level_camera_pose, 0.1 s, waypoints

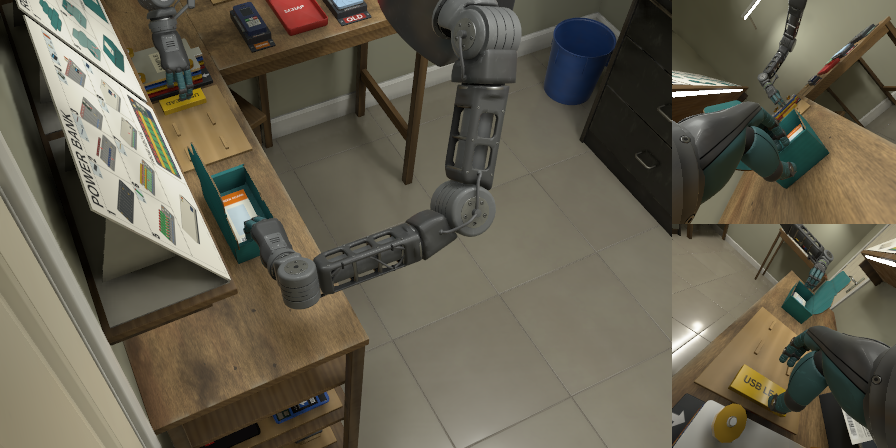R -376 1235 1357, -9 99 -4, 40 0 -92, 56, tips 15 12 124, 24 82 125, 6 83 125, -10 40 66. L -145 1247 893, -33 85 41, 29 50 -81, 28, tips 15 -25 124, 20 -68 125, 4 -68 125, -13 -69 121. Base. Camera 2110, 0 80 60, 100 0 0
R406809589491599496540500408056t500500500i500500500m500500500r500500500 L464812473467585541529550419028t500500500i500500500m500500500r500500500 B500500500

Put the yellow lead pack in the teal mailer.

R406809590490599496541500409048t500504500i500498500m500497500 L465814473467586540530549418023i500503500m500505500
